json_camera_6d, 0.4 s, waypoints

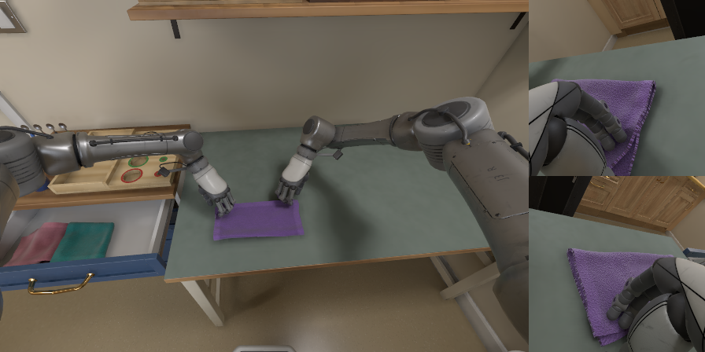R 100 70 757, 0 69 72, -67 53 -52, 35, tips 14 25 134, 25 76 135, 7 76 135, -11 77 131. L -160 104 728, -4 67 74, -81 -46 37, 40, tips 14 -23 134, 25 -79 135, 7 -79 135, -12 -79 132. Base. Head 0 46. Camera 1401, 0 -69 -72
{"right": {"position": [0.100, 0.070, 0.757], "rotation": [0.742, 0.485, -0.463, -0.671, 0.534, -0.515], "gripper": 0.035, "thumb": [0.014, 0.025, 0.134], "index": [0.025, 0.076, 0.135], "middle": [0.007, 0.076, 0.135], "ring": [-0.011, 0.077, 0.131]}, "left": {"position": [-0.160, 0.104, 0.728], "rotation": [-0.586, 0.585, -0.560, -0.809, -0.456, 0.370], "gripper": 0.040, "thumb": [0.014, -0.023, 0.134], "index": [0.025, -0.079, 0.135], "middle": [0.007, -0.079, 0.135], "ring": [-0.012, -0.079, 0.132]}, "base": [0.000, 0.000, 0.000], "head": [0.001, 0.801]}

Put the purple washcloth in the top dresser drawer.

{"right": {"position": [0.115, 0.057, 0.767], "rotation": [0.741, 0.485, -0.464, -0.671, 0.534, -0.514], "gripper": 0.039, "thumb": [0.014, 0.023, 0.134], "index": [0.025, 0.079, 0.135], "middle": [0.007, 0.079, 0.135], "ring": [-0.011, 0.079, 0.131]}, "left": {"position": [-0.160, 0.104, 0.728], "rotation": [-0.586, 0.585, -0.560, -0.809, -0.457, 0.369], "gripper": 0.040, "thumb": [0.014, -0.024, 0.134], "index": [0.025, -0.079, 0.136], "middle": [0.007, -0.079, 0.136], "ring": [-0.011, -0.080, 0.131]}, "base": [0.000, 0.000, 0.000], "head": [0.002, 0.800]}
